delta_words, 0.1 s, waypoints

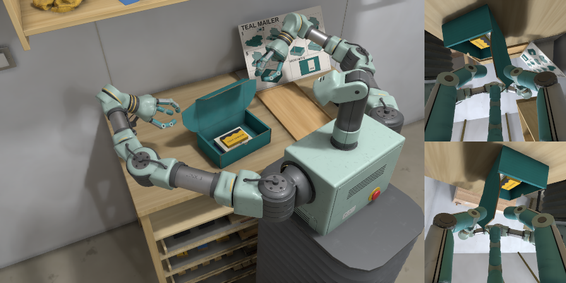R 147 862 1296, -59 58 -56, 55 -23 -80, 30, tips 0 -23 147, 20 11 147, -20 11 147. L -185 862 1070, 74 58 34, -55 23 80, 30, tips 0 23 147, 20 -11 147, -20 -12 147. Base. Camera 1061, -4 68 73, 100 5 0

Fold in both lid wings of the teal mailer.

R left 6 down 8 near 6 tipaway 5 ccw 5 tipright 1 close 1t500501500i500500500m501500500 L right 7 down 8 away 4 tipaway 1 cw 5 tipleft 5t500500500i500500500m501501501 B500500500
